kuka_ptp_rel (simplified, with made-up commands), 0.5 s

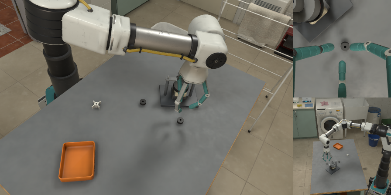R joints -34 88 24 76 -89 79 -107, 394 -653 86, 0 0 -100, 3 -100 0, 36, tips 0 -25 200, 21 12 199, -21 12 199. Torso joints 427. Base. Camera 63 -1062 706, 27 59 -76, 94 -34 7

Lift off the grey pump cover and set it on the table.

PTP_REL {A1 0.43, A2 7.13, A3 -1.31, A4 9.05, A5 4.86, A6 -0.69, A7 20.17}
GRIP(35.5)
